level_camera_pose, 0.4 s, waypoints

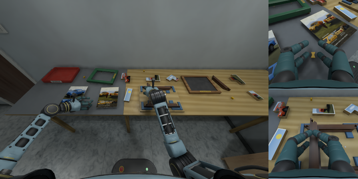R 117 500 448, 1 62 79, 100 0 0, 0, tips 19 -8 131, 19 5 131, -19 20 131, -19 -18 131. L -332 553 376, 49 57 66, 80 0 -60, 22, tips 19 19 131, 19 -19 130, -19 -19 130, -19 19 130. Base. Head 0 48. Camera 592, 0 74 67, 100 0 0
R529625362501562579600500500000t500500500i500500500m500500500r500500500 L417638344549557566580500440022t500500500i500500500m500500500r500500500 B500500500 E500500

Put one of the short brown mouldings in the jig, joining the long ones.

Rt500501499i500496499m500495499r500505499 L417640344549558566580500440018t500495500i500504500m500503500r500496500 E501500
